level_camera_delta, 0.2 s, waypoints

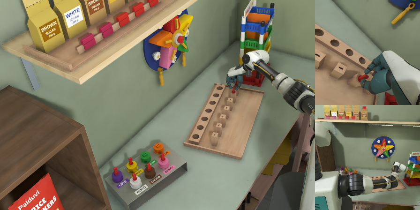R 275 1147 1447, -3 100 1, -90 -4 44, 6, tips 15 32 124, 15 62 125, 6 43 74, -10 40 66, -21 39 59. Base. Camera 1250, -7 65 76, 99 10 0

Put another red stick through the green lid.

R500505500500501500494t500506500i501490499m500500500r500501499l500500500 B500500500
